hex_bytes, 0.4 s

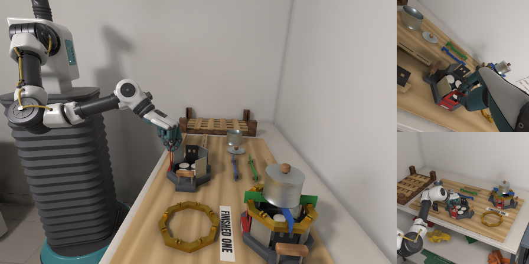R -88 282 613, 12 99 -6, 98 -12 -13, 0, tips 15 40 124, 23 51 125, 6 53 124, -10 42 56, -22 42 51. Base. Camera 391, 0 35 94, 100 -1 0

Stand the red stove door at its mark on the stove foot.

7F780485E800800800FFF800800800800800800800800800800800800800800800800800800
